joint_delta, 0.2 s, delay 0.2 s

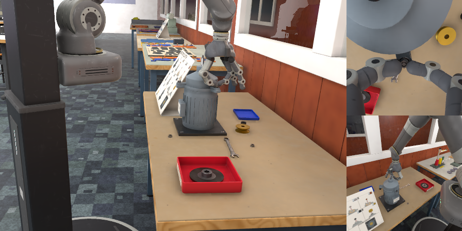R joints -8 32 -22 110 5 48 -25, 565 -88 207, 0 0 -100, 98 -22 0, 6, tips 0 -16 158, 30 101 173, 0 14 160, -30 99 173. Torso joints 763. Base. Camera -317 -1035 488, 55 77 -31, 82 -57 4

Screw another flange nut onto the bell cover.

R517497523499476497451501t500499500i500503498m500501500r500501500 B500500500
